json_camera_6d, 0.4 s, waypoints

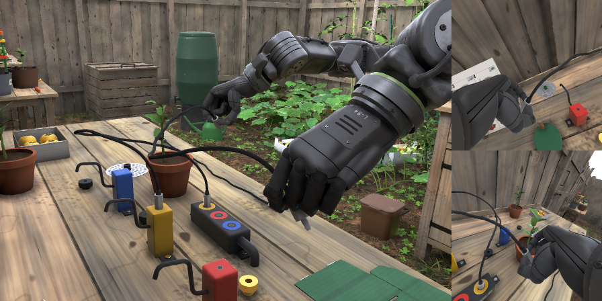R -23 -53 820, -32 95 -1, -82 -27 50, 3, tips 14 28 91, 15 49 91, 5 38 52, -8 36 47, -18 35 42. L 65 58 388, -25 82 51, 78 -14 61, 2, tips 14 -29 90, 15 -49 91, 6 -38 52, -9 -36 47, -18 -35 43. Base. Camera 391, 2 -95 -31
{"right": {"position": [-0.023, -0.053, 0.820], "rotation": [-0.467, -0.170, -0.868, -0.825, -0.271, 0.497], "gripper": 0.003, "thumb": [0.014, 0.028, 0.091], "index": [0.015, 0.049, 0.091], "middle": [0.005, 0.038, 0.052], "ring": [-0.008, 0.036, 0.047], "little": [-0.018, 0.035, 0.042]}, "left": {"position": [0.065, 0.058, 0.388], "rotation": [-0.571, -0.553, 0.607, 0.781, -0.139, 0.609], "gripper": 0.002, "thumb": [0.014, -0.029, 0.090], "index": [0.015, -0.049, 0.091], "middle": [0.006, -0.038, 0.052], "ring": [-0.009, -0.036, 0.047], "little": [-0.018, -0.035, 0.043]}, "base": [0.000, 0.000, 0.000]}

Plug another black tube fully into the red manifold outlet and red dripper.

{"right": {"position": [-0.015, 0.015, 0.786], "rotation": [-0.634, -0.299, -0.713, -0.673, -0.241, 0.699], "gripper": 0.000, "thumb": [0.016, 0.038, 0.086], "index": [0.018, 0.038, 0.085], "middle": [0.005, 0.037, 0.053], "ring": [-0.008, 0.036, 0.046], "little": [-0.018, 0.035, 0.042]}, "left": {"position": [0.029, 0.083, 0.417], "rotation": [-0.662, -0.666, 0.345, 0.657, -0.293, 0.695], "gripper": 0.000, "thumb": [0.014, -0.038, 0.085], "index": [0.017, -0.039, 0.086], "middle": [0.006, -0.037, 0.052], "ring": [-0.009, -0.037, 0.047], "little": [-0.018, -0.035, 0.043]}, "base": [0.000, 0.000, 0.000]}
